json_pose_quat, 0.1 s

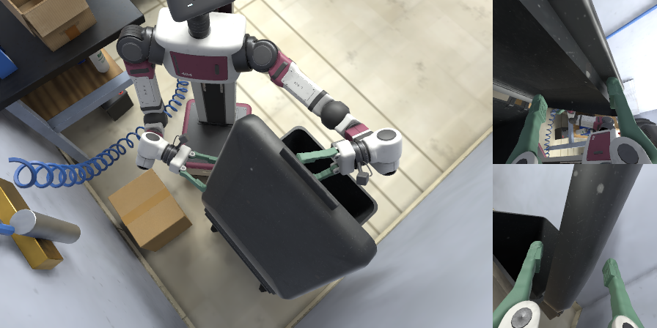R 455 68 986, 34 93 -12, 89 -28 36, 100. L 495 321 1222, 35 -92 -19, -23 -28 93, 100. Camera 751 169 2014, -31 1 -95, -8 100 4
{"right": {"position": [0.455, 0.068, 0.986], "rotation": [0.274, -0.524, -0.535, -0.604], "gripper": 0.100}, "left": {"position": [0.495, 0.321, 1.222], "rotation": [0.600, 0.771, 0.017, 0.214], "gripper": 0.100}}

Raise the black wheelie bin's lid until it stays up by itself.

{"right": {"position": [0.473, 0.070, 0.990], "rotation": [0.310, -0.532, -0.503, -0.606], "gripper": 0.082}, "left": {"position": [0.524, 0.294, 1.241], "rotation": [0.561, 0.793, 0.042, 0.232]}}
